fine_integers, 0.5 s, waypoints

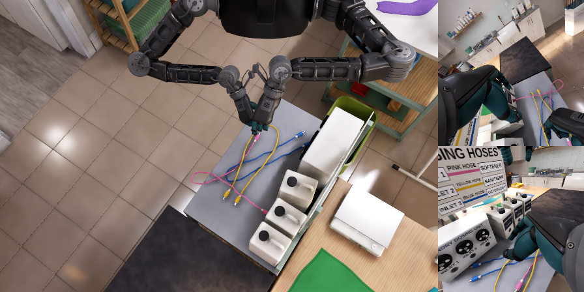R 365 14 243, 1 64 -77, 100 -1 1, 15, tips 15 26 125, 15 68 126, 6 44 74, -10 40 66. L 460 1 406, 1 0 -100, -94 34 -1, 42, tips 15 -8 124, 15 -85 125, 6 -44 74, -10 -40 66. Base. Camera 1067 -32 1638, -38 -8 -92, -8 100 -5
36465,1405,24323,-18258,-18128,-6703,1538,1506,2574,12492,1528,6822,12551,649,4401,7447,-1014,4003,6611,46008,74,40574,-17944,25691,-176,4153,1500,-800,12436,1498,-8518,12507,621,-4388,7398,-1019,-4039,6609,0,0,0

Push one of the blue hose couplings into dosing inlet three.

36433,1394,24389,-18168,-18194,-6660,1532,1511,2582,12493,1463,6883,12533,644,4400,7367,-1017,4014,6559,46008,74,40573,-17943,25692,-176,4141,1534,-753,12438,1495,-8486,12507,623,-4380,7388,-1017,-4038,6619,352,525,1473
